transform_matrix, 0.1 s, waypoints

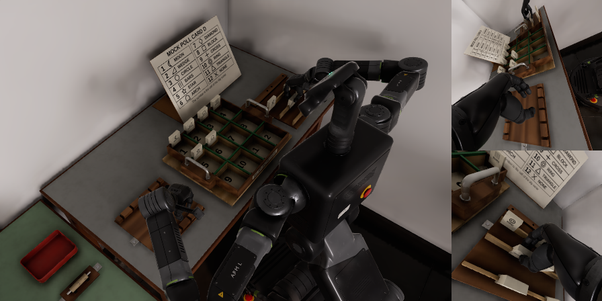R 451 -381 55, 0 0 -100, 98 20 0, 11, tips 15 31 124, 24 56 126, 6 57 125, -10 40 62, -21 39 56. L 255 347 165, 0 0 -100, -54 84 0, 30, tips 15 -25 124, 24 -70 125, 7 -69 125, -10 -41 66, -22 -39 60. Base. Camera -261 634 1150, 48 -42 -77, -66 -75 1
right matrix: -0.201 0.980 0.002 0.451 0.980 0.201 -0.002 -0.381 -0.002 0.001 -1.000 0.055; gripper: 0.011; thumb: 0.015 0.031 0.124; index: 0.024 0.056 0.126; middle: 0.006 0.057 0.125; ring: -0.010 0.040 0.062; little: -0.021 0.039 0.056
left matrix: -0.841 -0.541 0.005 0.255 -0.542 0.841 0.000 0.347 -0.004 -0.002 -1.000 0.165; gripper: 0.030; thumb: 0.015 -0.025 0.124; index: 0.024 -0.070 0.125; middle: 0.007 -0.069 0.125; ring: -0.010 -0.041 0.066; little: -0.022 -0.039 0.060
base: 0.000 0.000 0.000

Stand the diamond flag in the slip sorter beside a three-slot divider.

right matrix: -0.201 0.980 0.006 0.451 0.980 0.201 0.004 -0.381 0.003 0.007 -1.000 0.055; gripper: 0.000; thumb: 0.016 0.040 0.121; index: 0.023 0.050 0.123; middle: 0.006 0.051 0.123; ring: -0.010 0.040 0.059; little: -0.021 0.039 0.053
left matrix: -0.841 -0.541 0.005 0.255 -0.541 0.841 0.000 0.347 -0.005 -0.003 -1.000 0.165; thumb: 0.015 -0.024 0.124; middle: 0.006 -0.069 0.125; ring: -0.010 -0.040 0.065; little: -0.021 -0.039 0.060
